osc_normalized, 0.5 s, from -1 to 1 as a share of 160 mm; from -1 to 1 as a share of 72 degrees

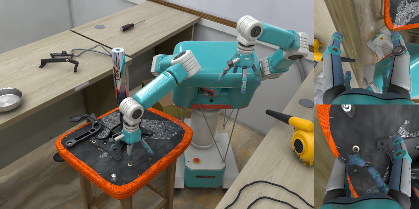R 558 -403 688, 0 -4 -100, -100 8 0, 12, tips 0 -13 111, 76 0 122, 0 13 112, -85 0 118. L 448 10 962, 0 0 -100, 0 -100 0, 126, tips 0 73 123, 73 0 123, 0 -73 123, -73 0 123. Camera 1491 -333 1604, -81 3 -59, 1 100 3

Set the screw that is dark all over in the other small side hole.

[-0.062, 0.366, -0.026, 0.016, -0.001, 0.000, 1.00, 0.000, 0.000, 0.000, 0.000, 0.000, 0.000, 0.000, 0.000, 0.000, 0.000, 0.000, 0.000, 0.000, 0.000, 0.000, 0.000, 0.000, 0.000, -1.00, 0.000, 0.000, 0.000, 0.000, 0.000, 0.000, 0.000, 0.000, 0.000, 0.000, 0.000, 0.000]
